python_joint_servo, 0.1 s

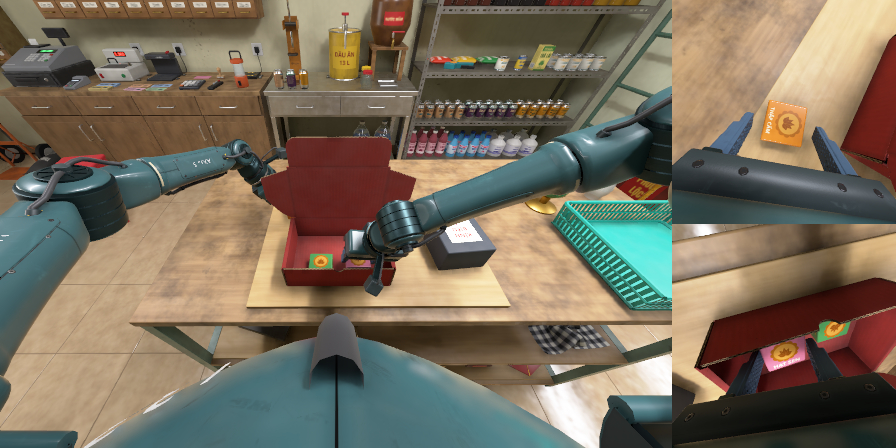R joints 103 26 -125 119 -121 49 103, 427 -53 71, 36 21 -91, -7 98 19, 59. L joints 82 24 -102 48 -58 54 -60, 646 140 54, 17 -48 -86, -95 -32 -1, 82. Torso joints 407. Base. Head 0 46. Camera 110 0 515, 69 0 -72, 0 -100 0
right.servo_j([1.804, 0.462, -2.183, 2.069, -2.107, 0.861, 1.806])
right.gripper.move(0.059)
left.servo_j([1.428, 0.419, -1.782, 0.830, -1.016, 0.951, -1.043])
left.gripper.move(0.082)
torso.move(0.407)
base.move(0.000, 0.000, 0.000)
head.move(0.002, 0.804)

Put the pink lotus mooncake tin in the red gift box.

right.servo_j([1.742, 0.453, -2.196, 2.045, -2.182, 0.855, 1.836])
right.gripper.move(0.049)
left.servo_j([1.386, 0.382, -1.773, 0.771, -1.014, 0.933, -1.076])
